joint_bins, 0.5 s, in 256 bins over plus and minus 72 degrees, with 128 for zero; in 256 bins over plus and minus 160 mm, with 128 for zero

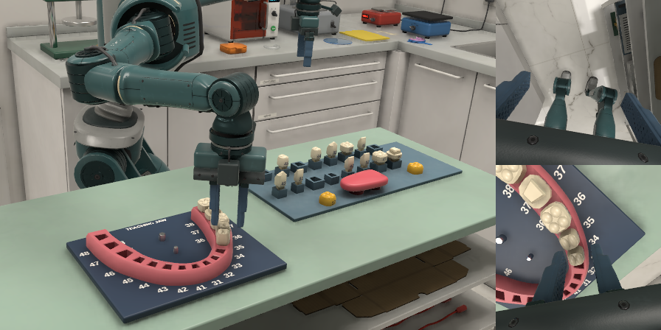R joints 101 109 -93 75 -96 96 -116, 209 -713 81, 0 -1 -100, 99 -13 0, 31. L joints 98 32 -84 98 -82 99 -113, 454 112 159, 0 0 -100, 0 -100 0, 110. Torso joints 361. Base. Camera 156 -1611 560, 8 92 -39, 100 -7 5

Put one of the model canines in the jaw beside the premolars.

128 123 127 161 133 130 188 81 128 128 128 128 128 128 128 255 129 128 128 128
